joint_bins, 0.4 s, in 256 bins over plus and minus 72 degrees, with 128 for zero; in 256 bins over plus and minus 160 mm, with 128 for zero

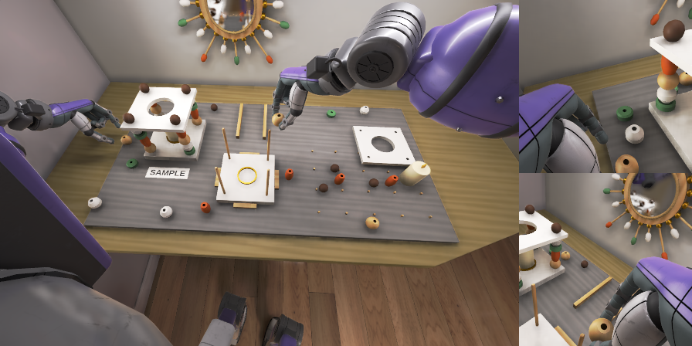R joints 109 26 -90 105 -107 50 -131, 467 96 177, -22 24 -94, 76 65 -1, 12, tips 15 27 124, 15 65 125, 6 45 64, -10 42 56. L joints 8 43 45 88 72 -71 -7, 376 545 58, 14 -38 -91, -94 -34 0, 26, tips 15 -19 124, 15 -75 125, 6 -44 74, -10 -40 66. Torso joints 445. Base. Head 20 59. Camera 144 23 494, 48 18 -86, 34 -94 0

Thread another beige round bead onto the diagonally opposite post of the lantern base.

128 122 127 125 130 133 131 0 128 128 128 128 128 128 128 128 128 128 128 128 129 124 123 129 125 133 128 54 128 124 128 128 131 128 128 128 128 128 128 128 128 128 128 128 128 128
